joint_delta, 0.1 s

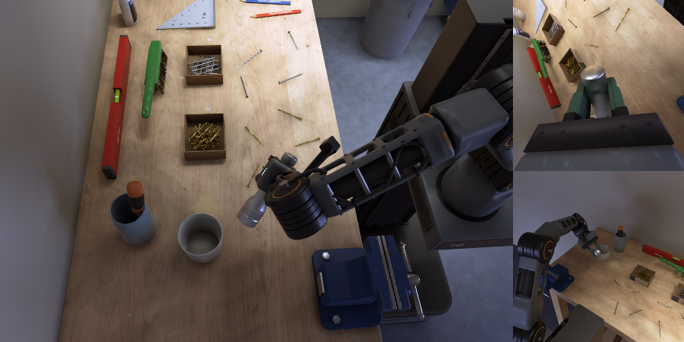R joints 72 30 82 -43 87 -27, 87 -489 1086, -72 0 -70, 40 82 -41, 29. Torso joints 491. Camera 457 -586 1756, -49 7 -87, 7 100 4

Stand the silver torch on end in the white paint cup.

R484553438403525419471
